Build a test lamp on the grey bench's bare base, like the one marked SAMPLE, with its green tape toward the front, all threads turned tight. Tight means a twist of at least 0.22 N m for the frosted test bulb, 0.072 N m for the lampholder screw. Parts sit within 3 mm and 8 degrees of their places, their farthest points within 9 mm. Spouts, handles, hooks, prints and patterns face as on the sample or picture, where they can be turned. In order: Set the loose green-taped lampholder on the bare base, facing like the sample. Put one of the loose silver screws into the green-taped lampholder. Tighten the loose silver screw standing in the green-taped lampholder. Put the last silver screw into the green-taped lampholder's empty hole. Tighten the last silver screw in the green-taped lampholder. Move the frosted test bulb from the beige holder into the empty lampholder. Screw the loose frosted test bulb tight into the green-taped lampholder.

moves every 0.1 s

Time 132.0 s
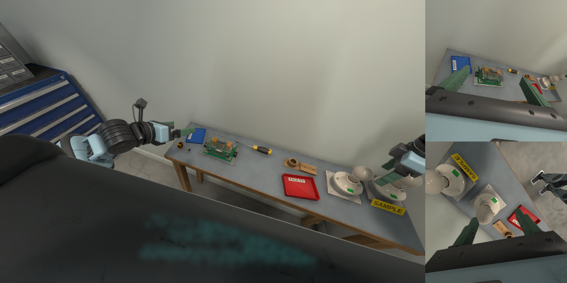C549 R645610310501600500425501434080e641550233 L472590349561544566579472445110e376591276

R500500499
hold
hold
hold
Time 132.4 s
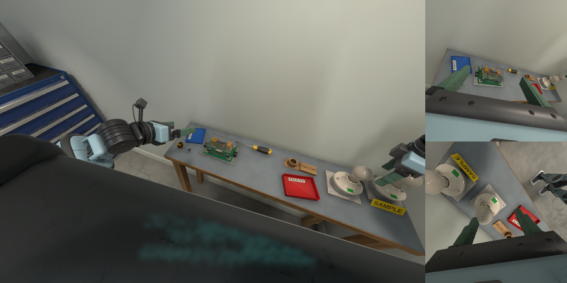C549 R645610310500600500424501435080e641550232 L472590349561544566579472445110e376591276

hold
hold
hold
hold
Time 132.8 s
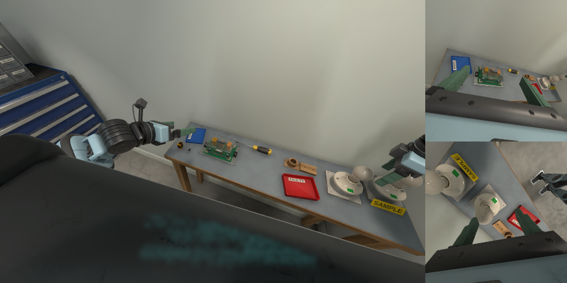C549 R645610310500600500424501435080e641550232 L472590349561544566579472445110e376591276

done
